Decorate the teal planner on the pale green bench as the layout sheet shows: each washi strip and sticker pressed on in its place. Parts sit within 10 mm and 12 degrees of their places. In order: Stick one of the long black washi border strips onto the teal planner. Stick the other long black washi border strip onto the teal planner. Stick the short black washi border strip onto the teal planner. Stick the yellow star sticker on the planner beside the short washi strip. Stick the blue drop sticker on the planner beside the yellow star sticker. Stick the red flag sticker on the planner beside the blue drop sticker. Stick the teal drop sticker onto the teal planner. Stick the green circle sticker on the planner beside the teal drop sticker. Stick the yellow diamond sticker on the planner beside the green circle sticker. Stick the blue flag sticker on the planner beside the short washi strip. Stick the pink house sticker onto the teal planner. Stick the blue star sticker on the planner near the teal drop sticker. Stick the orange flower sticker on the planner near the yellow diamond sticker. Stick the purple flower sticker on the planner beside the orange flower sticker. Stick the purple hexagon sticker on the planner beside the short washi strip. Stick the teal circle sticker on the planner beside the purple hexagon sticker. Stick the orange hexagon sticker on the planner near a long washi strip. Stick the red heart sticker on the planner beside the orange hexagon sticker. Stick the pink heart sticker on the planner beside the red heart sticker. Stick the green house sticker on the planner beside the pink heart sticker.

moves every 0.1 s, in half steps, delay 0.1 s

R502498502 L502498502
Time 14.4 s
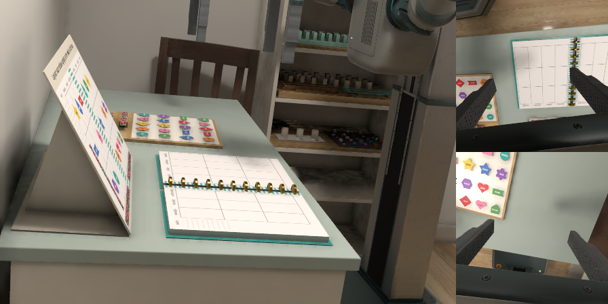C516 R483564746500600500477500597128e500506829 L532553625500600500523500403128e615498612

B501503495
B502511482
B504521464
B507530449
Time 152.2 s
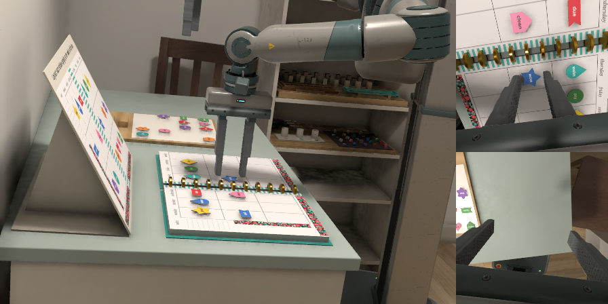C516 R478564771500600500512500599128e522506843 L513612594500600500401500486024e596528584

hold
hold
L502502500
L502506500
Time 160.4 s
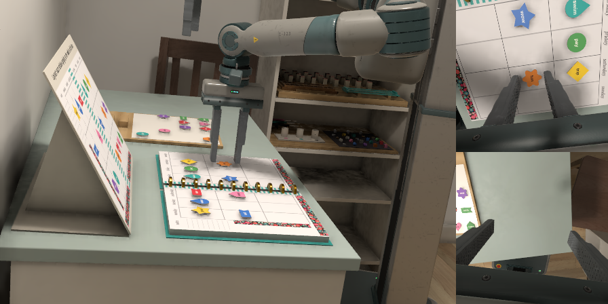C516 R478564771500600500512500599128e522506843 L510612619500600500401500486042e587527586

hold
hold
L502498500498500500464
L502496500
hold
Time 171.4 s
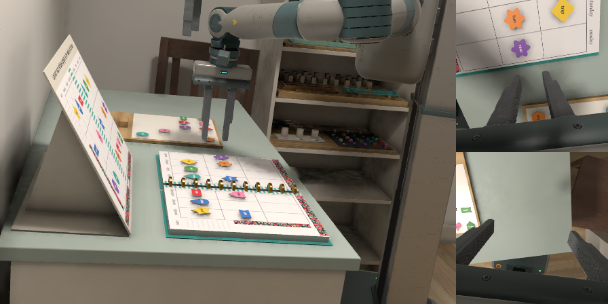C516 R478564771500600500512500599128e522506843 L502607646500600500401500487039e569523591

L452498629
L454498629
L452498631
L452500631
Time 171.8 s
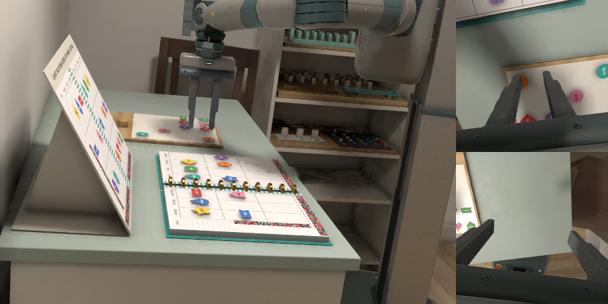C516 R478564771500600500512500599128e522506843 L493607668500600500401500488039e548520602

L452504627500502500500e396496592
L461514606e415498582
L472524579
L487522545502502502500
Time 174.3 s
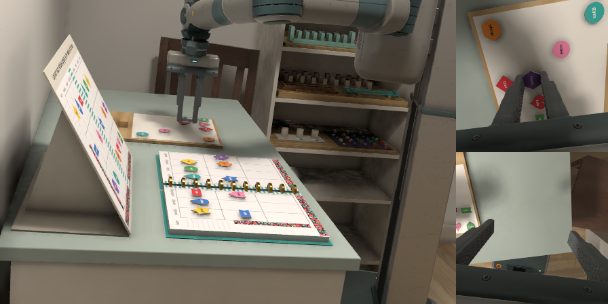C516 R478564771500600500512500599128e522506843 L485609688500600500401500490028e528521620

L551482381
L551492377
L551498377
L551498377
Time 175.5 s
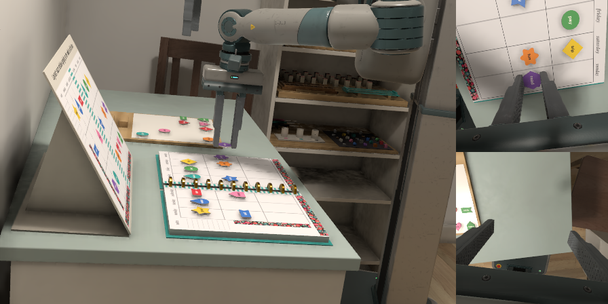C516 R478564771500600500512500599128e522506843 L510606624500600501401500488028e583526587

L551498375
L551498377498498500500e579516493
L551498377e573520497
L551498377
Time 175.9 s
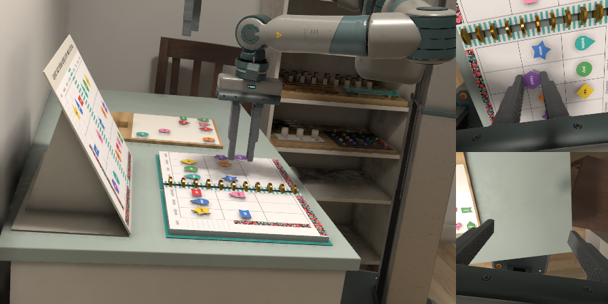C516 R478564771500600500512500599128e522506843 L519606603500600501401500488028e600528584

L551498375
L551498375
L551496375e540512503
L551496377
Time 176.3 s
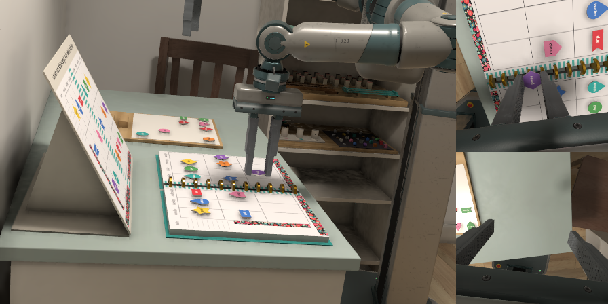C516 R478564771500600500512500599128e522506843 L527606581500600501401500487028e611531584

L551500377498498500500
L551508379
L548516385
L537530414
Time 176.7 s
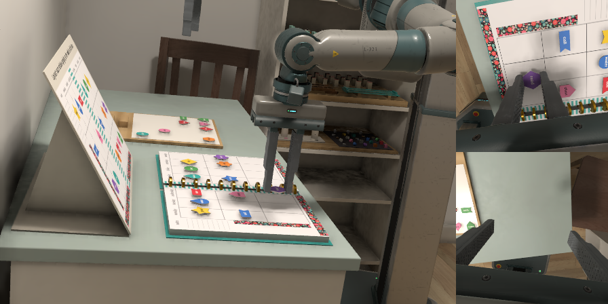C516 R478564771500600500512500599128e522505843 L535607559500600501401500487028e617532584

L523540446e490506499
L509536477
L503524492
L502510500
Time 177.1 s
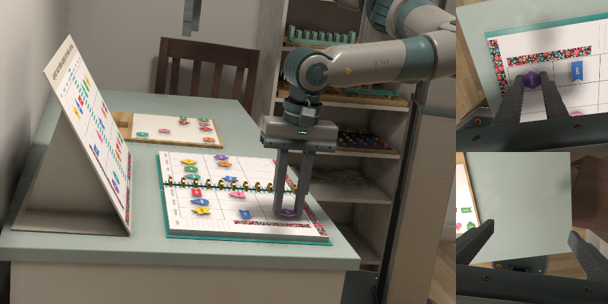C516 R478564771500600500512500599128e522506843 L539614550500600500401500486028e616532584

hold
hold
hold
L502496502500500500510
L502496502500500500508
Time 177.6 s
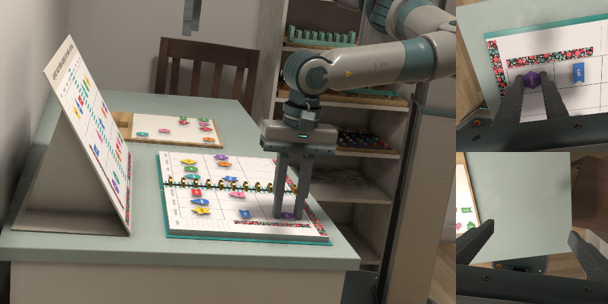C516 R478564771500600500512500599128e522506843 L539615550500600500401500486028e616533584

hold
hold
L502492502
L502484502
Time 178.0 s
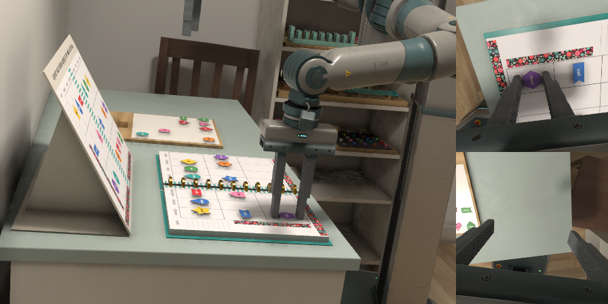C516 R478564771500600500512500599128e522506843 L539615550500600500401500486036e616532584

L502480502
L502482500
L504488500500500500470
L502492500
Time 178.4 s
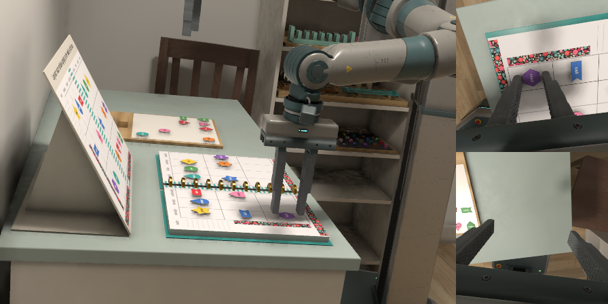C516 R478564771500600500512500599128e522506843 L539612550500600500401500486035e617532584

L502496502
L502500502
L502508502
L502516502
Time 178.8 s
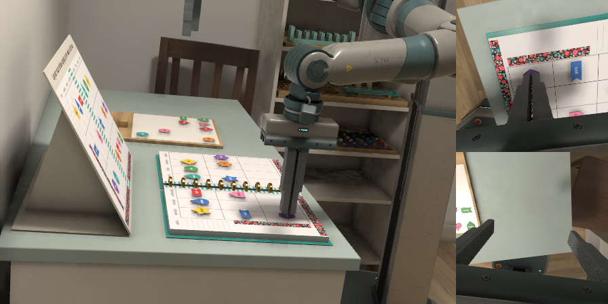C516 R478564771500600500512500599128e522506843 L539612550500600500401500486003e617532584

L502516502
hold
hold
hold
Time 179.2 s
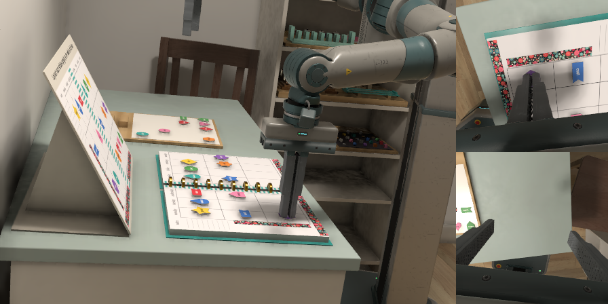C516 R478563771500600500512500599128e522506843 L539614550500600500401500486003e616532584

L499486506
L494468513
L475456541
L455456571
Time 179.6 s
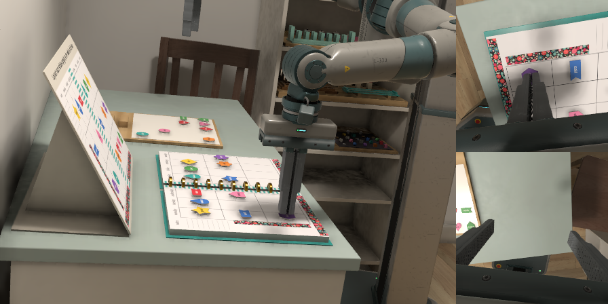C516 R478564770500600500512500599128e522506843 L538611551500600500401500486003e616532584

L438470595
L431484604e452494498
L426494608500502500500e440496499
L426496608500502500536
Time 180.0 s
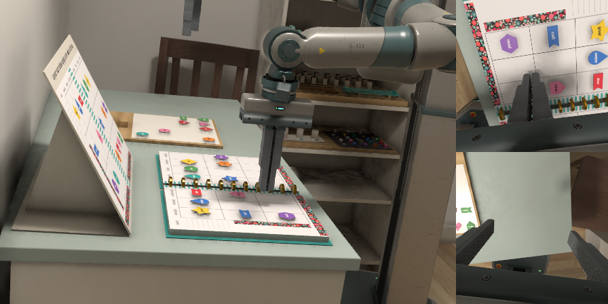C516 R478564771500600500512500599128e522506843 L528607566500600500401500486003e612530584

L426496610
L428496610
L428496610
L428498608
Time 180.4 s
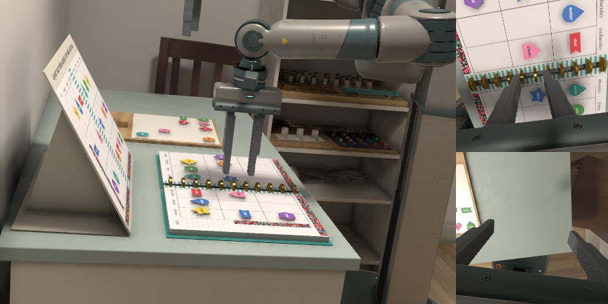C516 R478564771500600500512500599128e522506843 L515607585500600499401500487039e601529584

L426498608
L428498608
L428496610502502500500
L428496610
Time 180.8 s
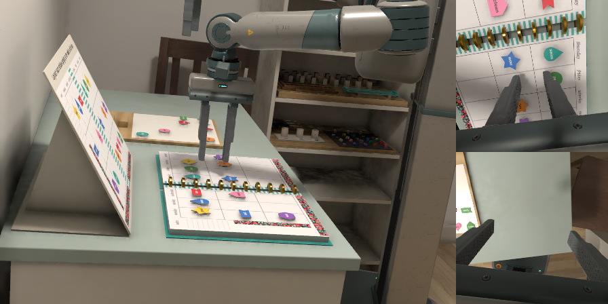C516 R478564771500600500512500599128e522506843 L502607603500600499401500487039e586526586

L426496610
L426498608
L426496608e394484546
L428496608e393482552
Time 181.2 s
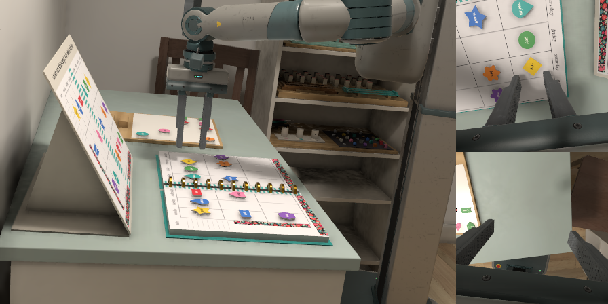C516 R478564771500600500512500599128e522506843 L489607622501600500401501488039e569523591

L428496608500502502500e399482554
L428496608e396488562
L428496608e399494566
L428498610e401496573
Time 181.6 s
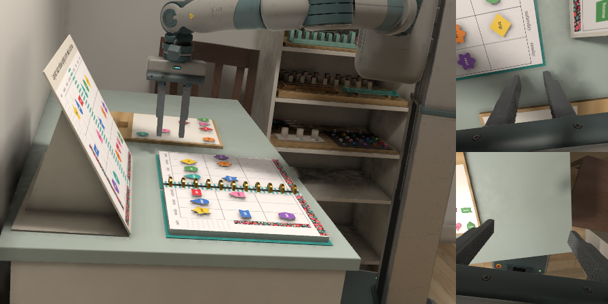C516 R478563771500600500512500599128e522506843 L476607640500600499401500489039e551520600

L428500608e402500579
L431504604e408502581
L443516586e425508571
L458524565e443514558
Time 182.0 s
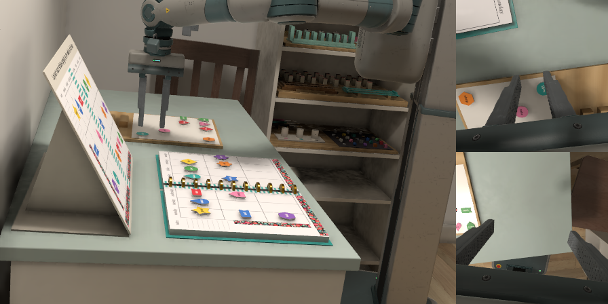C516 R478564771500600500512500599128e522505843 L463608659501600500401501489039e535520613

L477520538e468514534
Le484506518
hold
hold
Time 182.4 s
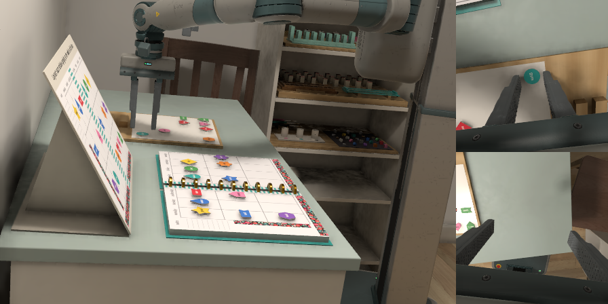C516 R478564771500600500512500599128e522505843 L459611665500600500401500489039e528521620

hold
L502512500
L502524500
L504528500500502500500
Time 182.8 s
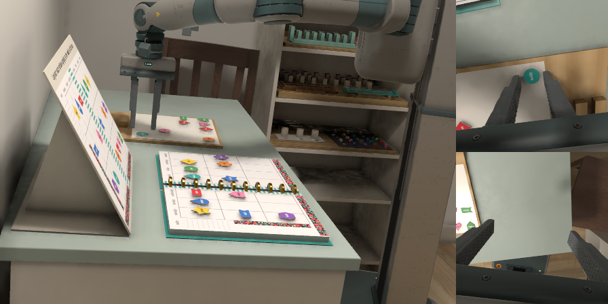C516 R478563771500600500512500599128e522506843 L459612665500600500401500489039e528521620

L502520502
hold
hold
L502498500
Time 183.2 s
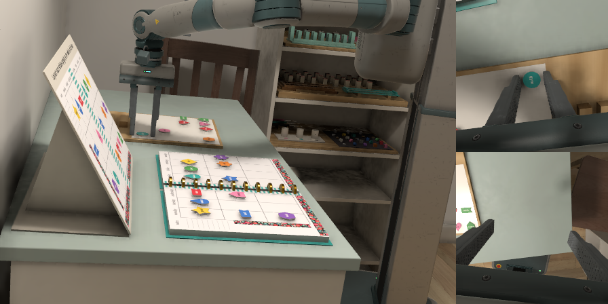C516 R478564771500600500512500599128e522506843 L459616665500600500401500490039e528523620

L504498500500500500485
hold
hold
hold
L502494500
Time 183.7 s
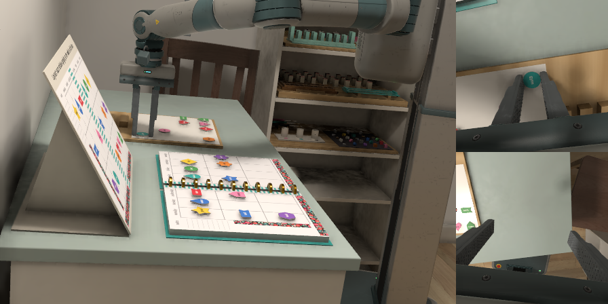C516 R478564771500600500512500599128e522506843 L459616665500600500401500490029e528523620

L504476498
L509456491
L530446465500498500500
L552448438
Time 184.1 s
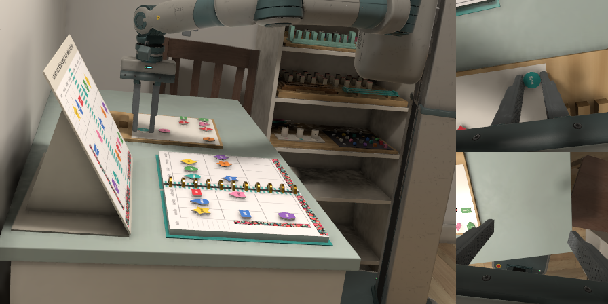C516 R478564771500600500512500599128e522506843 L460612664500600500401500490029e529522619

L571464410e577484429
L581480399
L585492395
L585498395
